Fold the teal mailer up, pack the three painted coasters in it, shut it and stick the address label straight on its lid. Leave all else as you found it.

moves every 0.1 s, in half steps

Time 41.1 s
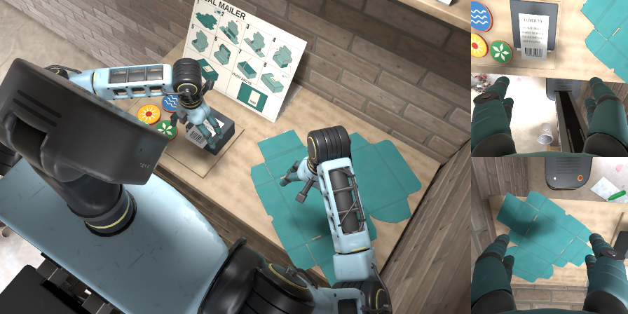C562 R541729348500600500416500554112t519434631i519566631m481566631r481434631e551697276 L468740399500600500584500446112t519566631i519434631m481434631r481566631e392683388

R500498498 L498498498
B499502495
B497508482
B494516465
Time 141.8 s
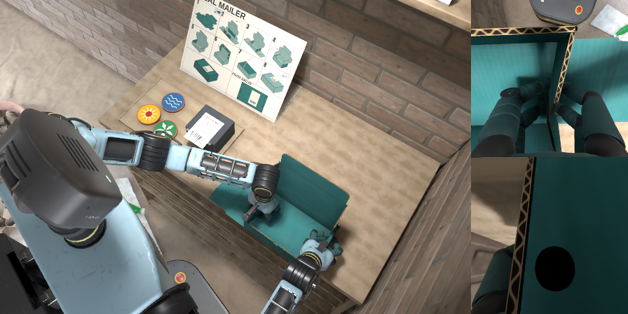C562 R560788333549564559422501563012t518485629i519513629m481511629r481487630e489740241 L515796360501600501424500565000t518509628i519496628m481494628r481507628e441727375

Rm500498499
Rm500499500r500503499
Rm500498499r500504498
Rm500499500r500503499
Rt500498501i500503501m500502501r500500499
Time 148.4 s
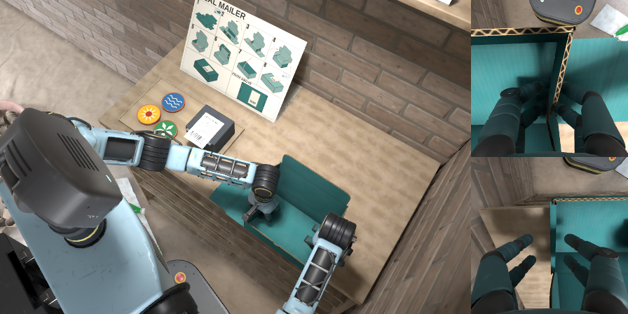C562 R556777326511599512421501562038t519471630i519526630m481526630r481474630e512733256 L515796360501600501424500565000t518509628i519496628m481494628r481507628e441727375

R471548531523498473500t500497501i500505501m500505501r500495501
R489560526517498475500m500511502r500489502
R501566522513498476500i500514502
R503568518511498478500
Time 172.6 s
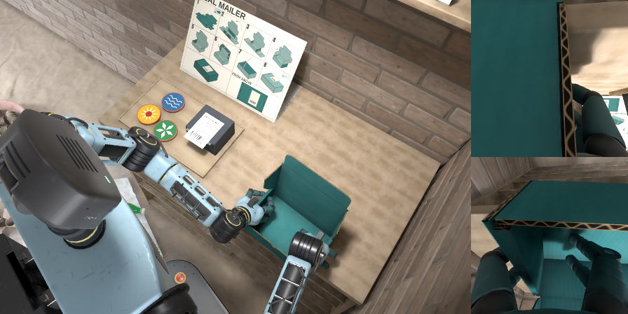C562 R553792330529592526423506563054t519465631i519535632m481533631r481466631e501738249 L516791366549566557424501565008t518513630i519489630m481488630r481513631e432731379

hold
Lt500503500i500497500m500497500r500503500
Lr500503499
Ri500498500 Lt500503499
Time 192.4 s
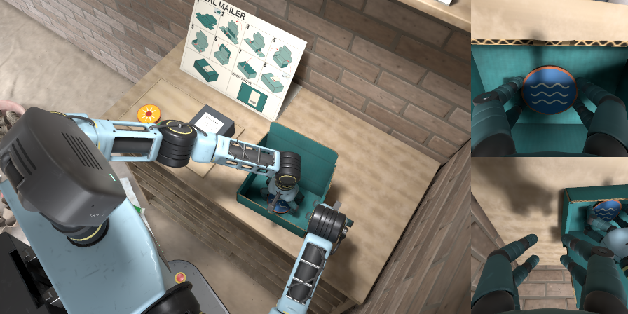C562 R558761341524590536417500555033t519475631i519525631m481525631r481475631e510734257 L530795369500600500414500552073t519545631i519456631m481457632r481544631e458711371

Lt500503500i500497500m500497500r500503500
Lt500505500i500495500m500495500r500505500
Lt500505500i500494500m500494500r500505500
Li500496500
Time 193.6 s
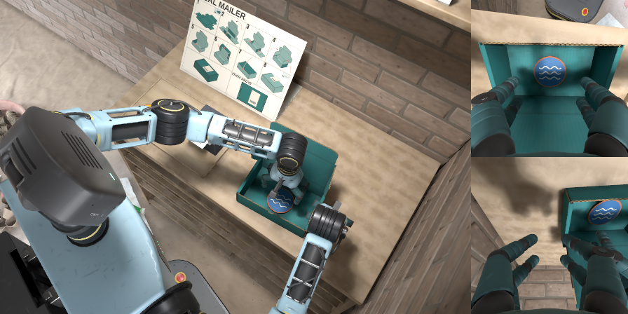C562 R558761341524590536417500555033t519475631i519525631m481525631r481475631e510734257 L530768369501600500414501551088t519552631i519448632m481448632r481551632e454708384

L496352502
L490354504
L467372521500494502500
L439396540500488502500
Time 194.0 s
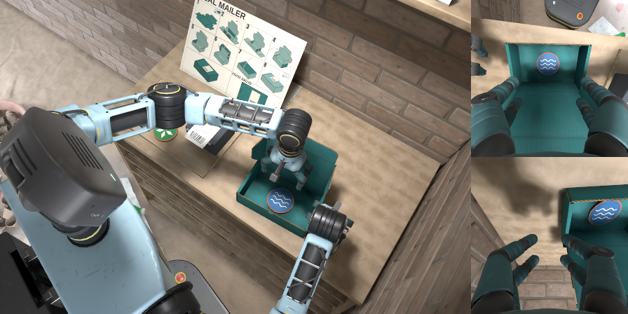C562 R558761341524590536417500555033t519475631i519525631m481525631r481475631e510734257 L527746370501600500413500550088t519552631i519448632m481448632r481552632e454700391

L410434563500482502500
L390464578500478502500e409500581
L381486584500476502500e393496583
L377496586500476502500e382486580
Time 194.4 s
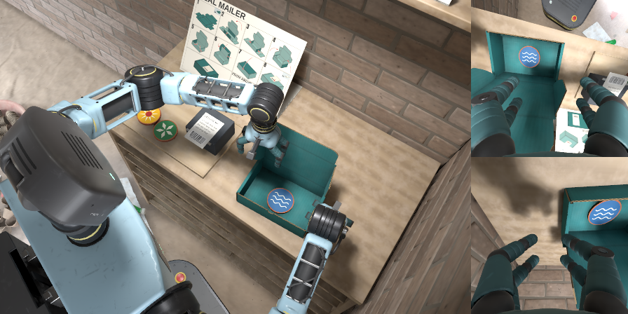C562 R558761341524590536417500555033t519475631i519525631m481525631r481475631e510734257 L510739383501600501408501539088t519552631i519448632m481448632r481552632e440700404

L375498584498476504500e376482570
R498498498 L375500584498476504500e374482556
L377500584498474504500
L377500586500474502500r500501500
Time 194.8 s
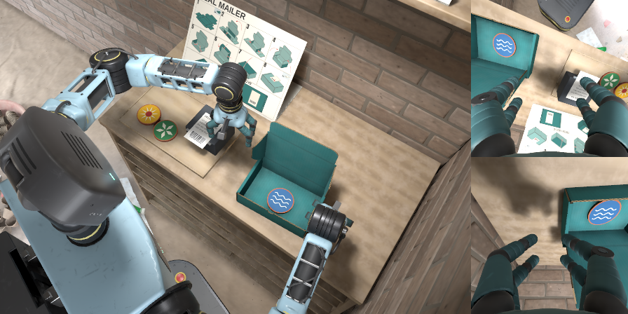C562 R557761341524590536417500555033t519475631i519525631m481525631r481475631e510734257 L490739397501600500403501526088t519552631i519448632m481448632r481552632e419697414

L377498586500474502500
L377498584500476502500
L377498584500476502500m500499499
L377498584500476502500
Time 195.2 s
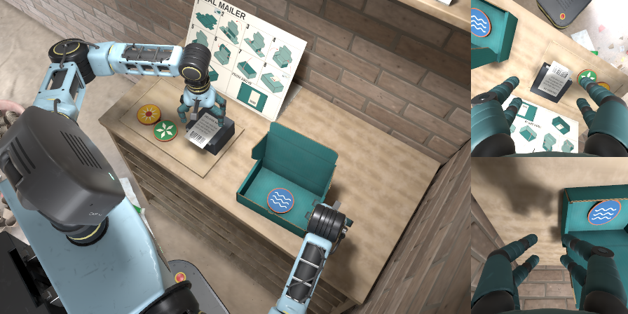C562 R557761341524590536417500555033t519475631i519525631m481525631r481475631e510734257 L470739412501600500401501512088t519552631i519448632m481448631r481552632e396692417

L377498584500474502500
L379498584500474502500
L379498584500474502500
L379498582500476502500t500501500i500499499
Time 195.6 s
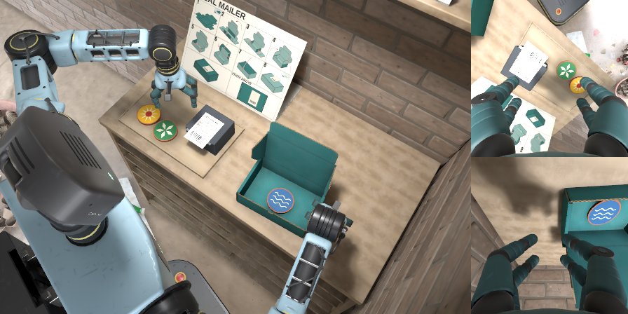C562 R557761341524590536417500555033t519475631i519525631m481525631r481475631e510734257 L450740426500600500400500497088t519552631i519448632m481447631r481552632e376682414

L379498582500476502500
L381498582500476502500
L381504582502476500500
L386516578502476500500
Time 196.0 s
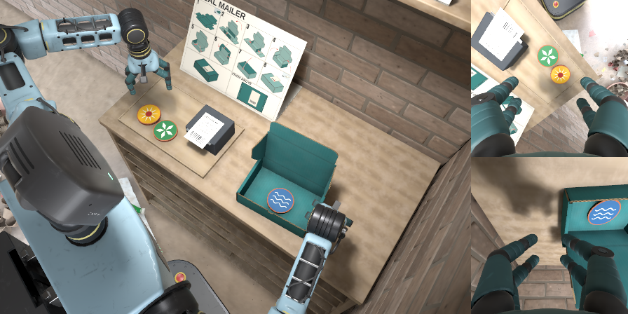C562 R557761341524590536417500555033t519475631i519525631m481525631r481475631e510734257 L430740441500600499401500484090t519553631i519447631m481447631r481552632e364671407

L408546563502482502500
L437576542502486502500
L467600521
L486612506
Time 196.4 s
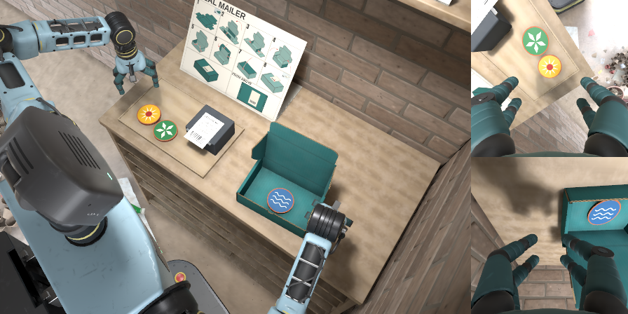C562 R557761341524590536417500555033t519475631i519525631m481525631r481475631e510734257 L420753448500600500403500476090t519553631i519447631m481447631r481552632e362669406

L496618498
L500618496
L500618494
L502612494
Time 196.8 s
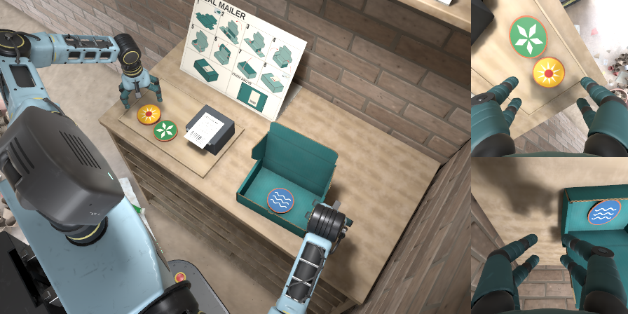C562 R557761341524590536417500555033t519475631i519525631m481525631r481475631e510734257 L419773449499600500403499476090t519553631i519447631m481447631r481552632e366677409

L502580494
L502544494
hold
hold
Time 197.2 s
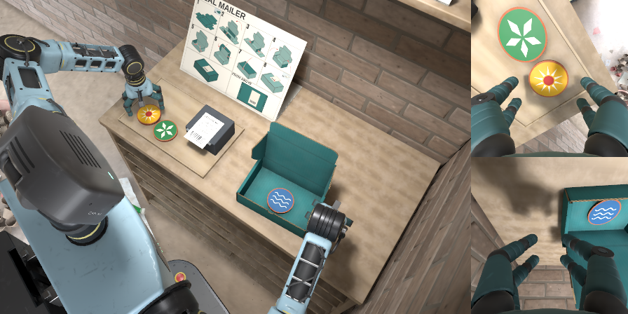C562 R557761342524590536417500555033t519475631i519525631m481525631r481475631e510734257 L419781448500600500403500476090t519553631i519447631m481447631r481552632e369682410

hold
hold
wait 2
L504498496
hold
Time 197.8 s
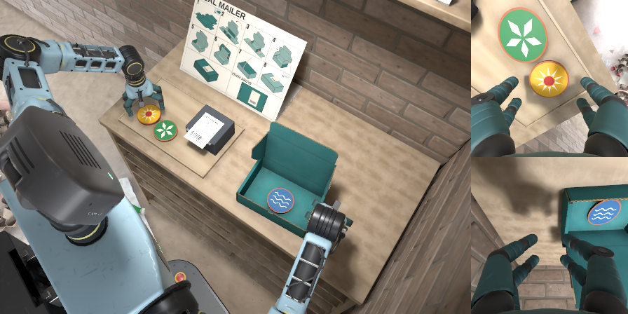C562 R557761342524590536417500555033t519475631i519525631m481525631r481475631e510734257 L420781448500600500403500476090t519553631i519447631m481447631r481552632e369682410

hold
hold
hold
L500524498
L498550498
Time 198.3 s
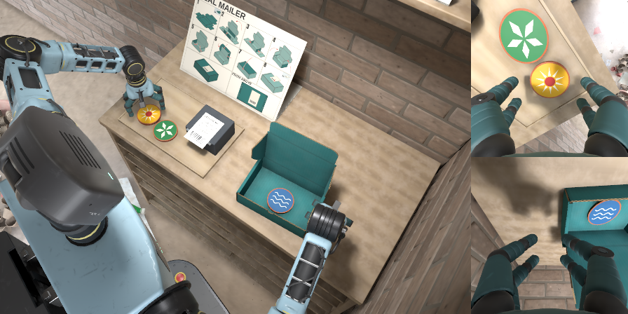C562 R557761341524590536417500555033t519475631i519525631m481525631r481475631e510734257 L420781448500600500403500476090t519553631i519447631m481447631r481552632e370683410

L498564498
L498560498t500499500i500502501m500502501
L500544498t500496500i500508501m500508501r500495500e520524505
L500528496t499500500i500502500m500501500r500501499
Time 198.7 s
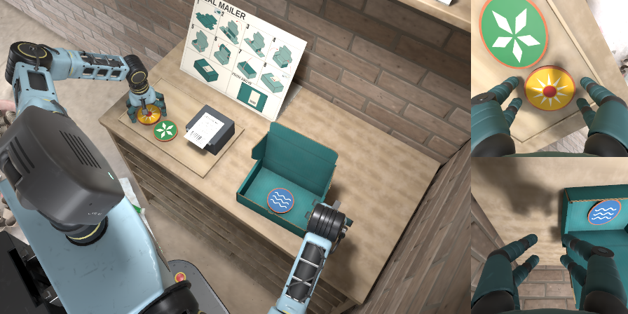C562 R557761342524590536417500555033t519475631i519525631m481525631r481475631e510734257 L420792448500600500403500476087t519552631i519449631m481449631r481552632e373689411

L500514498t500496500i500506500m500506500r500495500
Lt500501500i500497500m500497500r500501500
Li500497500r500501500
Lt500499500i500501500m500501500r500499500
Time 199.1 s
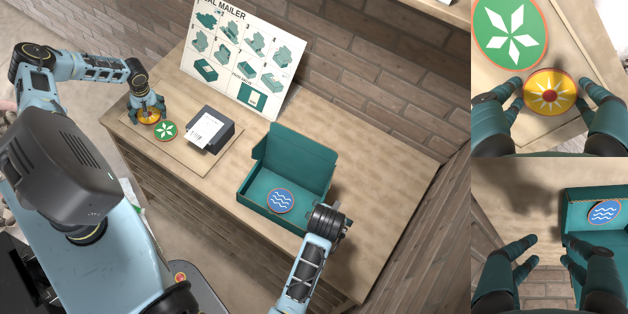C562 R557761341524590536417500555033t519475631i519525631m481525631r481475631e510734257 L420794448500600500403500476085t519551631i519450631m481450632r481551631e374689411

Lt500495500i500508500m500508500r500493500
Lt500489500i500516500m500516500r500485500
Lt500485500i500523499m500523499r500477499
Lt500500499i500500499m500500499r500500499
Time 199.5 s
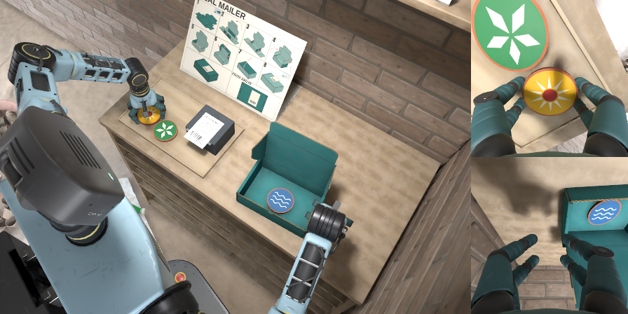C562 R557761341524590536417500555033t519475631i519525631m481525631r481475631e510734257 L420794448500600500403500476069t519543631i519458631m481456632r481545631e374689411

Lt500503500i500496500m500498500r500501500
Li500495500m500497500
Lt500502500i500496500m500498500
Lt500499500i500499500m500499500
Lt500495500i500508500m500507500r500493500
Lt500489500i500518499m500517499r500484499
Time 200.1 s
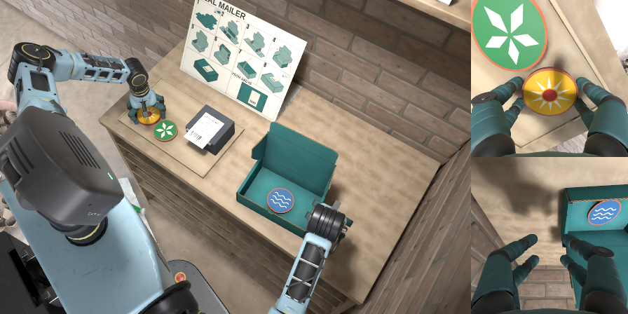C562 R557761341524590536417500555033t519475631i519525631m481525631r481475631e510734257 L420794448500600500403500476074t519545631i519455631m481454631r481546631e374689411

Lt500484499i500526497m500525498r500475498
Lt500485499i500525497m500525497r500475497
hold
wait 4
L500464498
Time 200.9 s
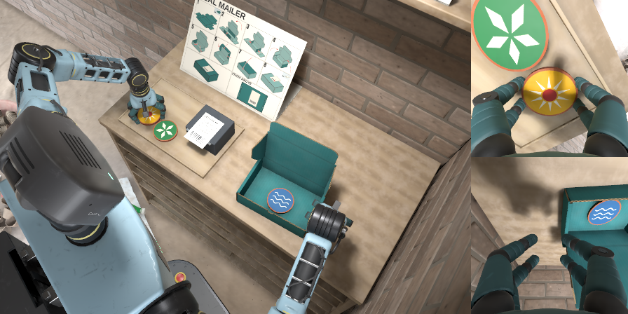C562 R557761341524590536417500555033t519475631i519525631m481525631r481475631e510734257 L420794448500600500403500476068t519542631i519458631m481457631r481543631e374689411

L502426496
L508388492500502500500
L516368486500504500500
L525360479498506500500
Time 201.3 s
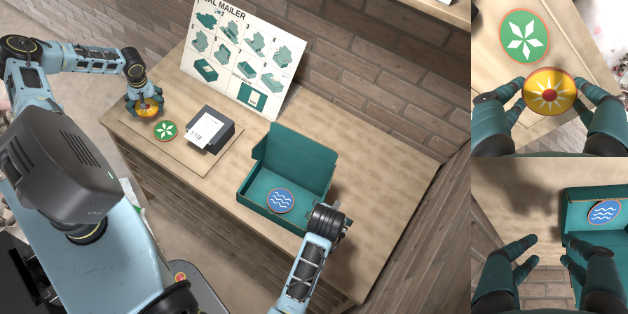C562 R557761342524590536417500555033t519475631i519525631m481525631r481475631e510734257 L421779447500600501403500477068t519542631i519458631m481457631r481544631e369681410

L533358475498506500500
L537358471498508500500
L539360469500508500500
L549368462500510500500
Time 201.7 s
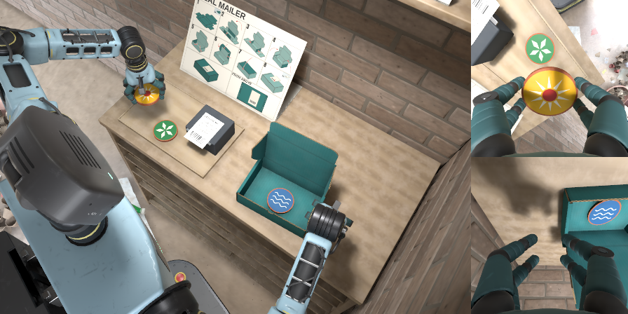C562 R557761342524590536417500555033t519475631i519525631m481525631r481475631e510734257 L427756443500600501402500481068t519542631i519458631m481457631r481544631e364673407

L563382452498512500500
L584416437498518500500
L602450425498522500500
L615476416500524500500
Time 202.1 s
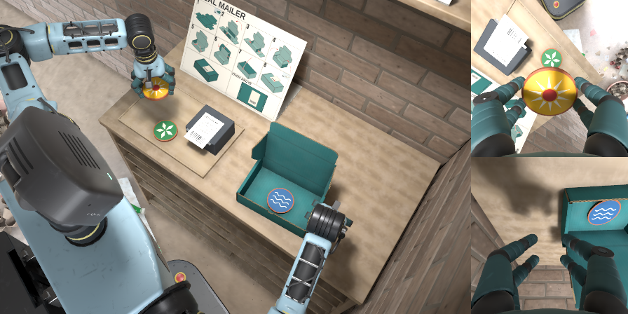C562 R557761341524590536417500555033t519475631i519525631m481525631r481475631e510734257 L439740434500600500401500490068t519542631i519458631m481457631r481544631e367675409

L619490412500524500500
L621494412500524500500e597568537
L619496410500524500500e611560533
L619496410500524500500
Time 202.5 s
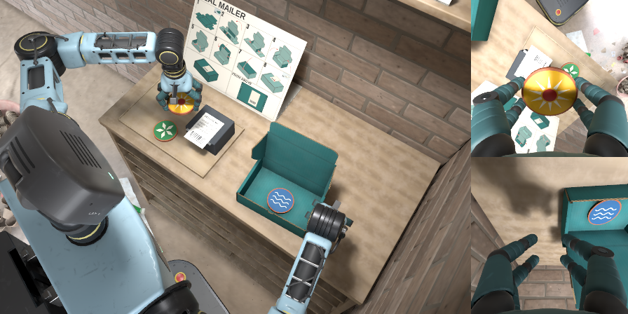C562 R557761342524590536417500555033t519475631i519525631m481525631r481475631e510734257 L459739420499600500400499504068t519542631i519458631m481457631r481544631e383686416

L619498410500524498500
L619498412500526498500
L619498412500526498500
L619498412500526498500
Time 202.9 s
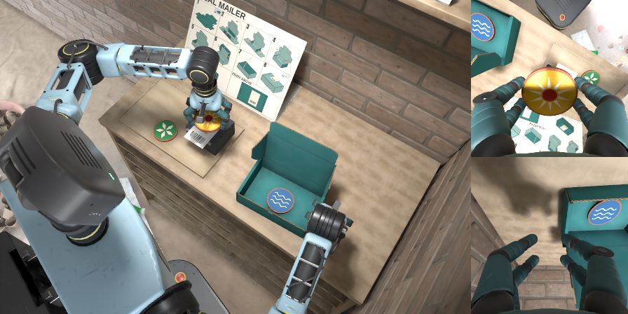C562 R557761341524590536417500555033t519475631i519525631m481525631r481475631e510734257 L479739406499600500402499518068t519542631i519458631m481457631r481544631e404694417

L617498410500524498500
L617498410500524498500
L617498410500524498500
L617498412500524498500
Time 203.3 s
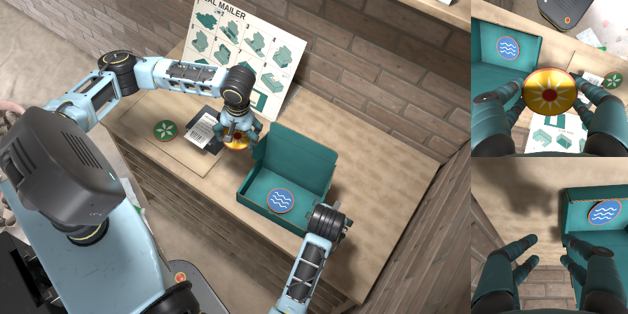C562 R557761341524590536417500555033t519475631i519525631m481525631r481475631e510734257 L499740391499600500405499532068t519542631i519458631m481457631r481544631e427698412

L615506414500524498500
L606528421500522498500
L592554431500520496500
L570580446500516496500
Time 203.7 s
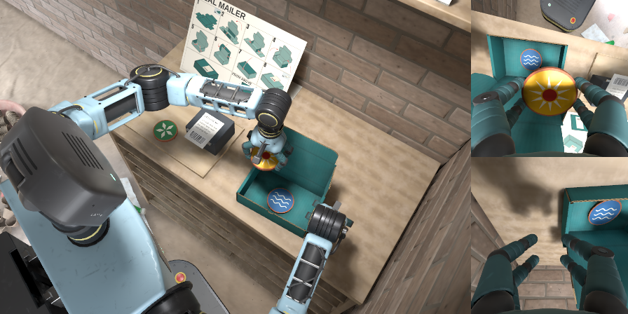C562 R558761341524590536417500555033t519475631i519525631m481525631r481475631e510734257 L517743377498600500410499544068t519542631i519458631m481457631r481544631e446698401

L551596460500512496500
L539606471500508496500e532526451
L533610475500508498500
L531606479502506498500
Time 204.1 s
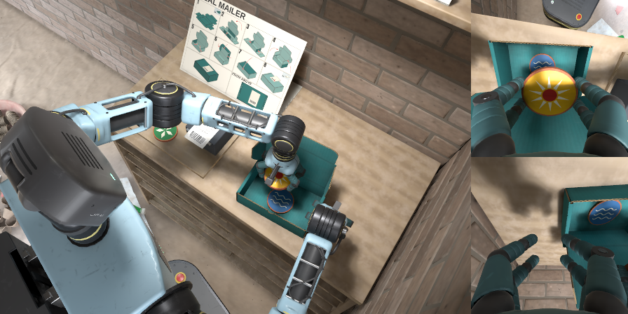C562 R558761341524590536417500555033t519475631i519525631m481525631r481475631e510734257 L526760371499600500413499549068t519542631i519458631m481457631r481544631e453702391

L527596481502506498500
L516566487
L506534494500502496500
L498512500
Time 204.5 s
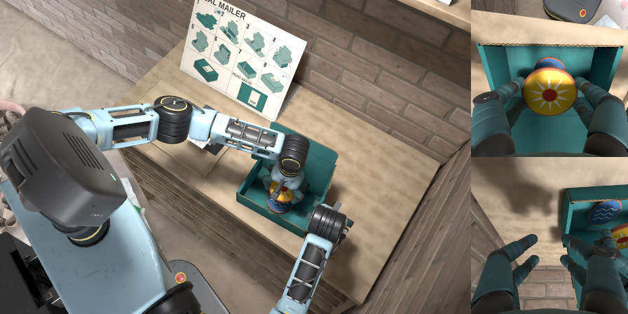C562 R558761341524590536417500555033t519475631i519525631m481525631r481475631e510734257 L530773368499600500414499552068t519542631i519458631m481457631r481544631e456705384

hold
hold
hold
hold
hold
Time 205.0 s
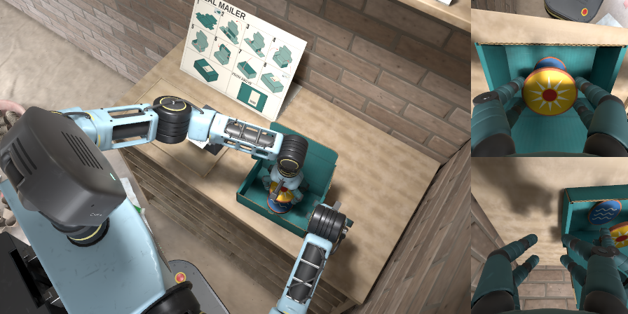C562 R558761341524590536417500555033t519475631i519525631m481525631r481475631e510734257 L530773368500600500414500552068t519542631i519458631m481457631r481544631e456706384

L496498502
L494498502
hold
hold
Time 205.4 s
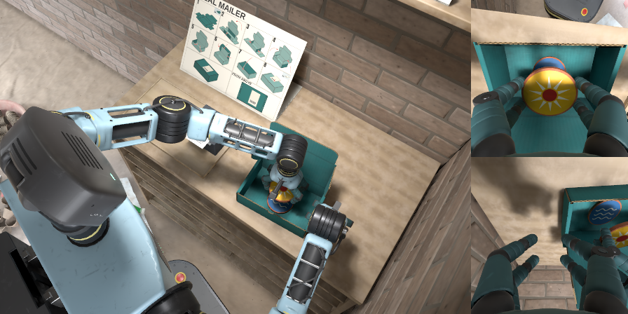C562 R558761341524590536417500555033t519475631i519525631m481525631r481475631e510734257 L529773369500600500414500552068t519542631i519458631m481457631r481544631e455706385

hold
L498522500
L498546498
L496566498
L496570498
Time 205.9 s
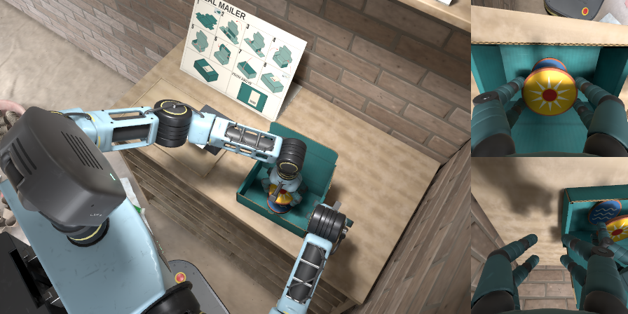C562 R558761341524590536417500555033t519475631i519525631m481525631r481475631e510734257 L530779369500600500414500552068t519542631i519458631m481457631r481544631e456707382

L496564498
L496554500
L496542500
L496530500
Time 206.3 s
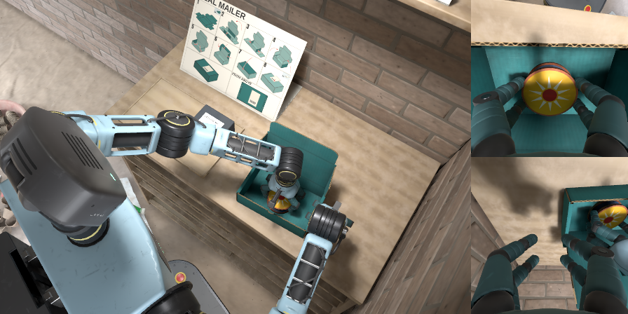C562 R558761341524590536417500555033t519475631i519525631m481525631r481475631e510734257 L529790369500600500414500552068t519542631i519458631m481457631r481544631e457710376

L496518500
hold
hold
hold
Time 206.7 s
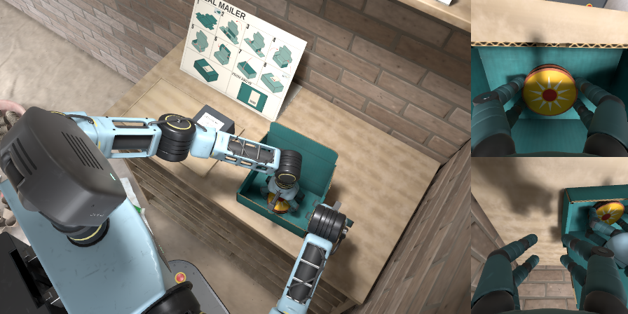C562 R558761341524590536417500555033t519475631i519525631m481525631r481475631e510734257 L529792369500600500414500552068t519542631i519458631m481457631r481544631e457711375

hold
Lt500493500i501512500m501512500r501487500
Lt500501500i500501500m500501500r500501500
Lt500502500i500498500m500498500r500502500
Lt500504500i500496500m500496500r500504500
Lt500507500i500493500m500493500r500506500
Lt500507500i500493500m500493500r500506500
Lt500504500i500496500m500497500r500503500
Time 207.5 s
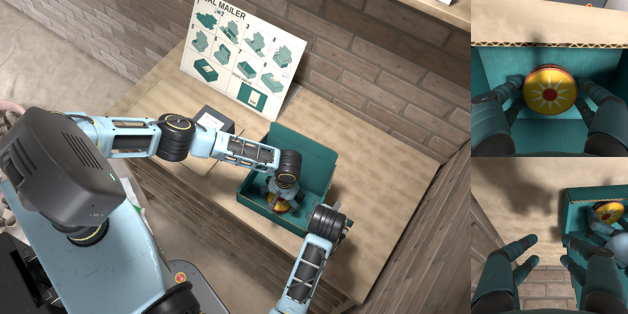C562 R558761341524590536417500555033t519475631i519525631m481525631r481475631e510734257 L529792369500600500414500552082t519550631i519452631m481450631r481550631e457711375

hold
L496474500i500499500m500499500
L498432500m500499500
L496392502t499501500i500498500r500501500e488470560
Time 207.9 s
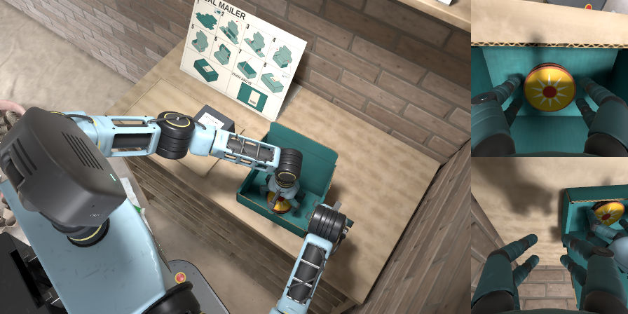C562 R558761341524590536417500555033t519475631i519525631m481525631r481475631e510734257 L529788368500600500414500552085t519551631i519450631m481449631r481551631e456710377

L490368504m500499500
L482362509
L472360515t500501500
L465362521
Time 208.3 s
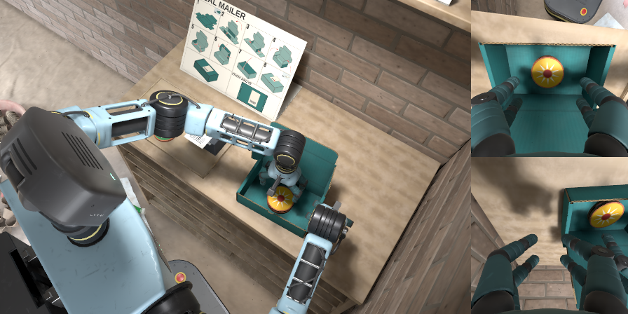C562 R558761341524590536417500555033t519475631i519525631m481525631r481475631e510734257 L528766370501600500414501552087t518552631i519448631m481448631r481551631e453704389

L459362525500502502500
L445374534
L429392544e452464564
L412420559498502502500r500501500
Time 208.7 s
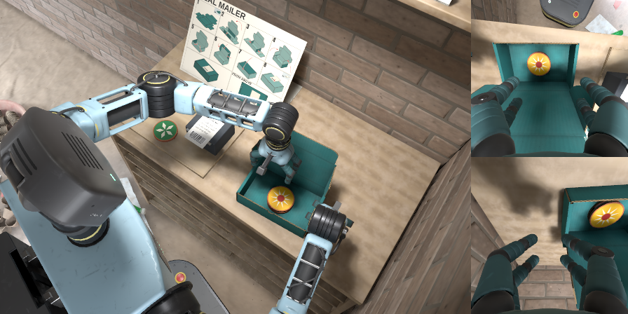C562 R558761341524590536417500555033t519475631i519525631m481525631r481475631e510734257 L520745375501600501415501552088t518552631i519448631m481448631r481552631e447698400

L394452569
L384476576498504504500
L378492578500504504500
L376498578
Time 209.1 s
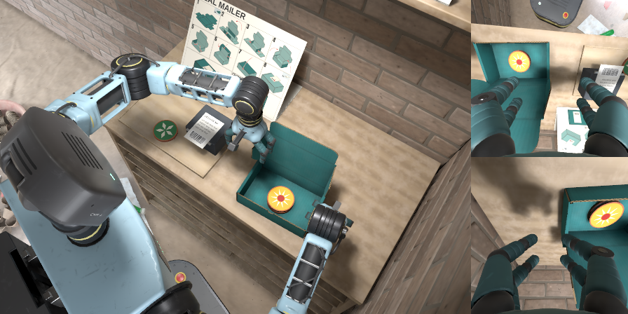C562 R557761341524590536417500555033t519475631i519525631m481525631r481475631e510735257 L502739387501600500416501554088t518552631i519448631m481448631r481552631e430697411

L378500578500504502500
L378500578i500499500m500499500
L378498578
L376498578500502504500
